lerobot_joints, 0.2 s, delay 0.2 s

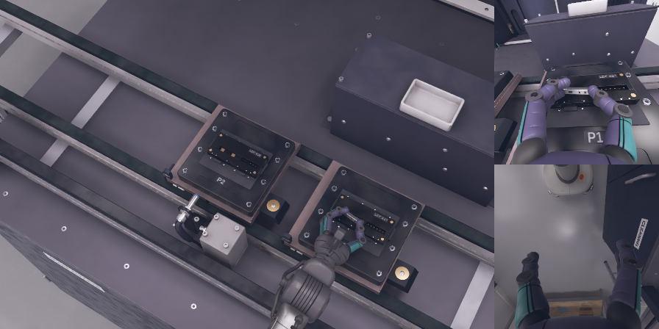R joints 150 -6 56 83 -22 -76 -31, 271 48 1032, 0 0 -100, 0 100 0, 83, tips 0 -50 96, 8 49 97, -8 49 97. L joints 85 9 -91 79 84 -17 91, 279 633 968, -3 96 -28, 98 -2 -18, 22, tips 0 18 96, 8 -13 96, -8 -18 97. Torso joints 256. Camera 394 221 1976, -28 37 -89, 86 52 -6
{"right_j1.pos": 150.2, "right_j2.pos": -6.4, "right_j3.pos": 56.0, "right_j4.pos": 82.8, "right_j5.pos": -21.7, "right_j6.pos": -75.7, "right_j7.pos": -30.9, "right_grip.pos": 100, "right_thumb_x.pos": 0.0, "right_thumb_y.pos": -49.8, "right_thumb_z.pos": 96.1, "right_index_x.pos": 7.6, "right_index_y.pos": 49.0, "right_index_z.pos": 96.9, "right_middle_x.pos": -7.6, "right_middle_y.pos": 49.0, "right_middle_z.pos": 96.9, "left_j1.pos": 84.5, "left_j2.pos": 9.3, "left_j3.pos": -90.9, "left_j4.pos": 79.0, "left_j5.pos": 84.3, "left_j6.pos": -17.2, "left_j7.pos": 90.8, "left_grip.pos": 27, "left_thumb_x.pos": 0.0, "left_thumb_y.pos": 18.2, "left_thumb_z.pos": 95.6, "left_index_x.pos": 7.6, "left_index_y.pos": -12.6, "left_index_z.pos": 96.1, "left_middle_x.pos": -7.6, "left_middle_y.pos": -18.1, "left_middle_z.pos": 96.9, "t1.pos": 256.0}

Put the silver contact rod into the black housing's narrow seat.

{"right_j1.pos": 150.2, "right_j2.pos": -6.4, "right_j3.pos": 56.1, "right_j4.pos": 82.8, "right_j5.pos": -21.7, "right_j6.pos": -75.7, "right_j7.pos": -30.9, "right_grip.pos": 100, "right_thumb_x.pos": 0.0, "right_thumb_y.pos": -49.8, "right_thumb_z.pos": 96.1, "right_index_x.pos": 7.6, "right_index_y.pos": 49.0, "right_index_z.pos": 96.9, "right_middle_x.pos": -7.6, "right_middle_y.pos": 49.0, "right_middle_z.pos": 96.9, "left_j1.pos": 74.6, "left_j2.pos": 12.6, "left_j3.pos": -102.8, "left_j4.pos": 70.1, "left_j5.pos": 70.1, "left_j6.pos": -30.8, "left_j7.pos": 118.7, "left_grip.pos": 22, "left_thumb_x.pos": 0.0, "left_thumb_y.pos": 15.4, "left_thumb_z.pos": 95.1, "left_index_x.pos": 7.6, "left_index_y.pos": -14.0, "left_index_z.pos": 96.1, "left_middle_x.pos": -7.6, "left_middle_y.pos": -13.8, "left_middle_z.pos": 95.9, "t1.pos": 256.0}
